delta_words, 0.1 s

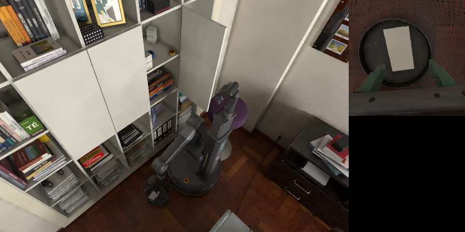R -161 2098 690, -4 100 -5, -74 0 67, 80. Camera 2237, 2 79 61, 100 -2 0

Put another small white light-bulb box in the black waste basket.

R right 1 up 5
